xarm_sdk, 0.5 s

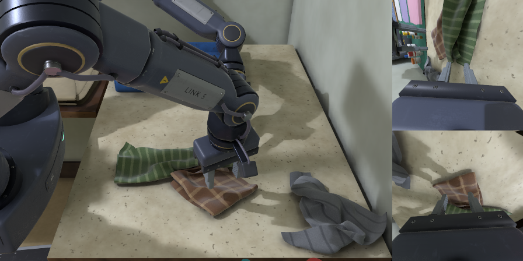R 519 -129 67, 3 24 -97, -95 -29 -10, 50. L 568 40 56, -8 -71 -70, 0 70 -71, 30. Base. Camera 398 -712 611, 9 80 -59, 99 -11 0
right.set_servo_cartesian([519.4, -129.0, 66.7, -173.9, 12.9, -71.5])
right.set_gripper_position(387)
left.set_servo_cartesian([567.7, 40.5, 55.5, -134.3, -3.3, 176.5])
left.set_gripper_position(235)
base.move(0.0, 0.0, 0.0)

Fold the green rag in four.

right.set_servo_cartesian([519.5, -127.4, 58.7, -174.2, 12.3, -71.6])
left.set_servo_cartesian([569.6, 33.1, 56.1, -134.3, -3.3, 176.0])
left.set_gripper_position(188)
